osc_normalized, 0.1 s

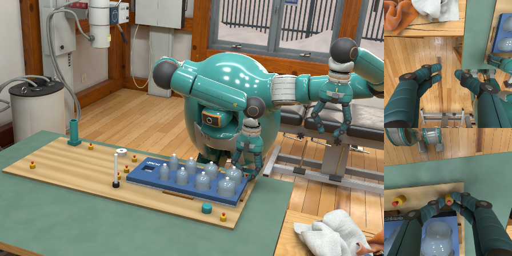R 358 184 31, 0 0 -100, 0 100 0, 10, tips 0 -14 146, 12 13 147, -12 12 147. L 372 418 243, 1 0 -100, 0 -100 0, 24, tips 0 21 146, 12 -20 147, -12 -20 147. Base. Camera 1638 483 690, -87 -34 -36, -39 92 6

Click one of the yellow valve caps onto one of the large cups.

[-0.001, 0.001, 0.002, 0.000, 0.000, 0.000, 1.00, 0.000, 0.019, -0.009, 0.000, -0.013, -0.006, 0.000, -0.013, -0.004, 0.000, 0.000, 0.000, 0.000, 0.000, 0.000, 0.60, 0.000, 0.000, 0.000, 0.000, 0.000, 0.000, 0.000, 0.000, 0.000, 0.000, 0.000, 0.000]
